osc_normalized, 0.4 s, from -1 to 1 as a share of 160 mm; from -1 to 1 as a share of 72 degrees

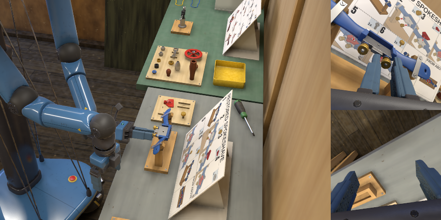R 613 -210 132, 0 0 -100, 0 100 0, 94. L 616 56 102, 95 32 0, 29 -86 41, 21. Base. Camera 1166 -887 1157, -35 68 -65, 87 49 4

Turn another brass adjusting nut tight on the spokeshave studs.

[0.000, 0.000, 0.000, 0.000, 0.000, 0.000, -1.00, -0.001, 0.002, 0.002, -0.677, -0.230, -0.006, 0.56, 0.000, 0.000, 0.000]
